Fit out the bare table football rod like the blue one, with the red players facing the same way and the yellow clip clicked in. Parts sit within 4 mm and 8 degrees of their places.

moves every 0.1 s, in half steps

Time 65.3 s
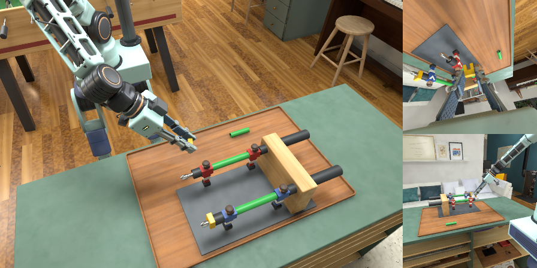C549 R487650372564577507488501599027e394548422

R477494427501464493500e491566428
R494510442501468493500
R504524457501476493500
R513528478500486496500
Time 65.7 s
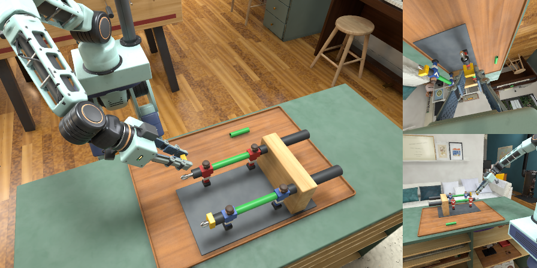C549 R484651359563574523465501594027e393563407

R512524493
R509516501500500500500
R504508500500500500500
hold
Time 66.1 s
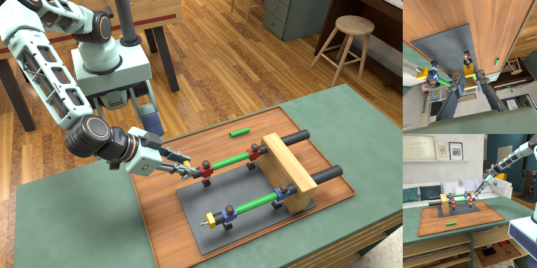C549 R486655358563573525463501593027e395566404

hold
hold
R500500500
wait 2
R503506501
R503512503
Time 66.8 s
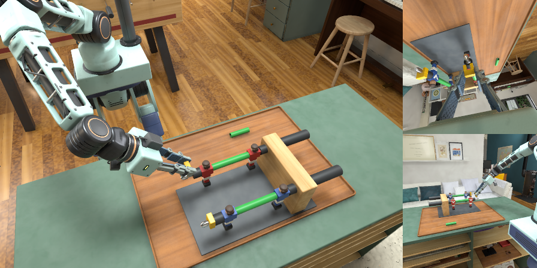C549 R486656358563573525463501593027e395567404

R503516503
R503518501
R503518501
R500520500
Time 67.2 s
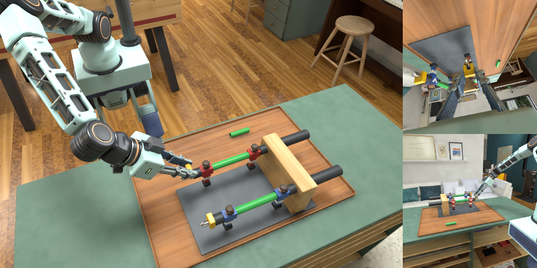C549 R486660358563573525463501593027e395568403

R500520500
R500518500
R500520500
R500522500
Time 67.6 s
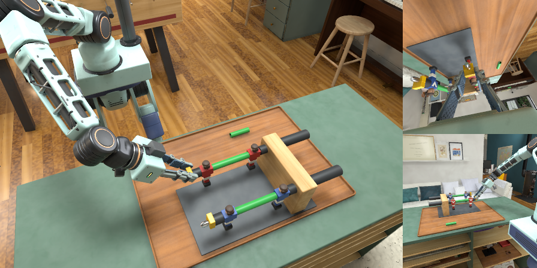C549 R487663358564573525463501593027e395571401

R500526500
R500534500
R500542500500500504500
R500546500
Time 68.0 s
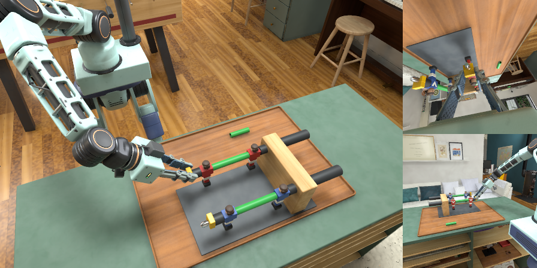C549 R486664358565572525463502593027e394572401

R500546500
hold
hold
R500536500
R500526500
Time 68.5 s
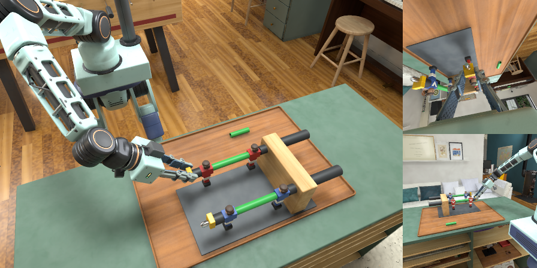C549 R486664358565572525463502593027e394572401

R500516500
R500506500
R500502500
R499498498
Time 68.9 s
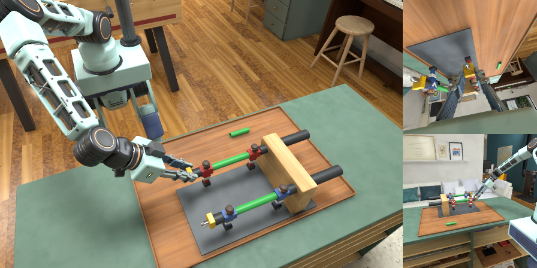C549 R487664358564573525463501593027e395571401

R499496498
R499494498
hold
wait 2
R499494498500500500514
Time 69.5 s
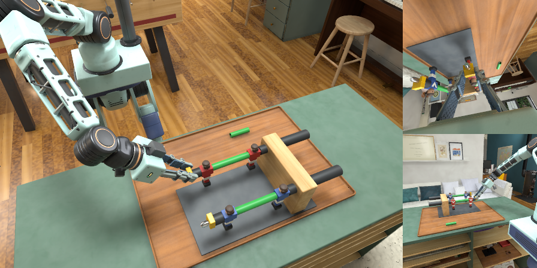C549 R487664358563573525463501593027e395570401

hold
hold
hold
hold
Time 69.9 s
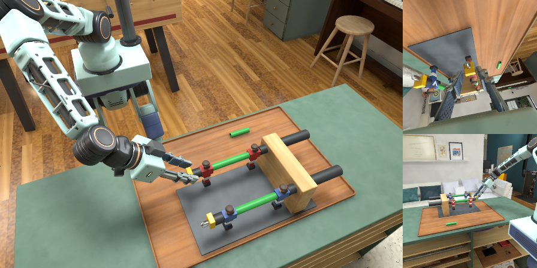C549 R487663358564573525463501593041e395570402

R499502503
R496498500
R490488496
R477474492
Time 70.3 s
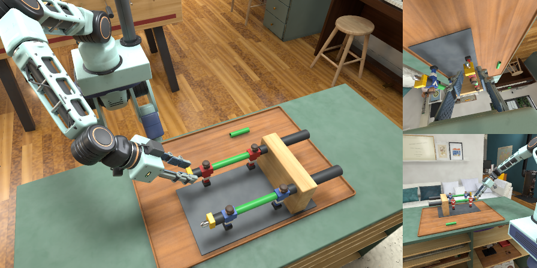C549 R485662357563573525463501593041e394570402

R467456487
R458440480500500500539
R452426478
R453420480
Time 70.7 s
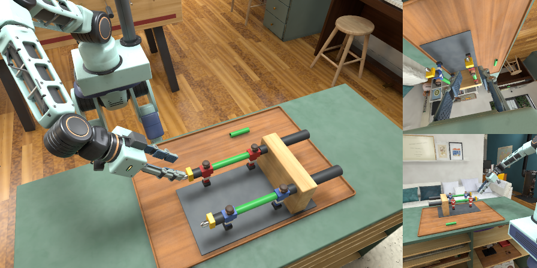C549 R478651355563573525463501593049e390564406

R458422482
R469438487
R479458491
R487474494
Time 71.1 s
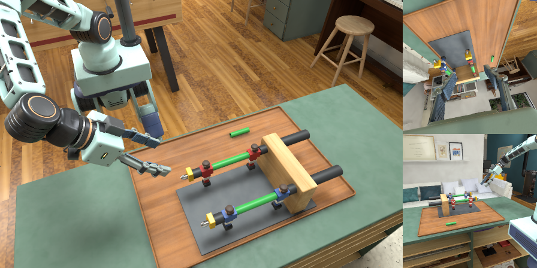C549 R470636351563574525463501593080e388560410

hold
hold
hold
hold
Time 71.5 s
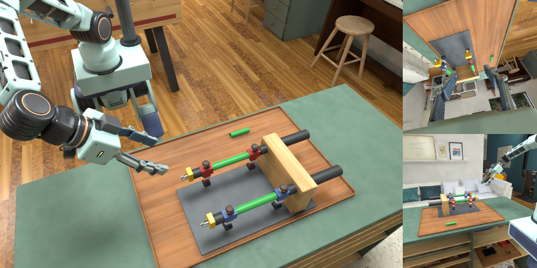C549 R468634351563573525462501593080e388560410

hold
hold
hold
hold
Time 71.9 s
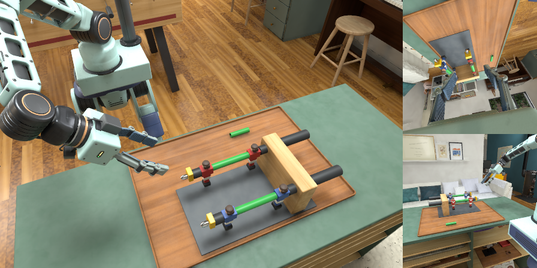C549 R468634351563573525462501593080e388560410

hold
hold
hold
hold
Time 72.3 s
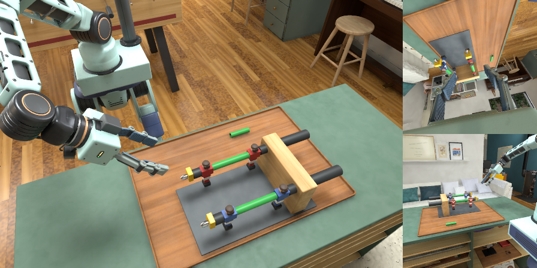C549 R468634351563573525462501593080e388560410

done
